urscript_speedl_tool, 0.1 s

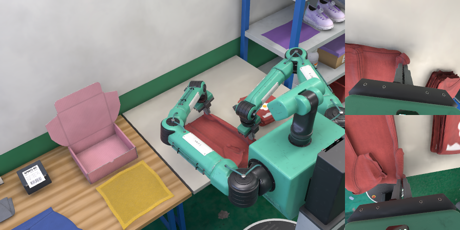R 256 1373 1265, 19 97 14, 74 -24 63, 5. L 58 1411 1499, 23 96 17, 75 -29 59, 3. Base. Camera 2243, -6 69 73, 100 9 0

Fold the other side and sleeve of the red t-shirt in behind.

speedl(in_tool([0.000, -0.082, -0.025, -0.27, -0.02, 0.24]), a=5) # right
rq_move(239) # right
speedl(in_tool([-0.002, -0.043, -0.019, -0.29, -0.02, 0.00]), a=5) # left
rq_move(255) # left
set_base([0.000, 0.000, 0.00])
